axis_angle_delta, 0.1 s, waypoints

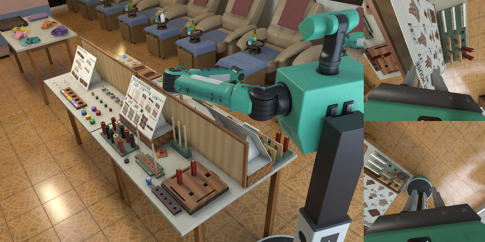R 450 -363 1317, 0 0 -100, -31 -95 0, 38. L 474 189 1211, -1 1 -100, -5 -100 -1, 44. Base. Camera -890 766 2166, 81 -17 -57, -24 -97 -7

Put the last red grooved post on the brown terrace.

right position: 0.0 0.0 0.0; rotation: 0.97 -0.23 0.03 0.1
left position: 0.8 -6.5 -4.1; rotation: -0.07 -0.01 1.00 5.2
base: 0.0 0.0 0.0
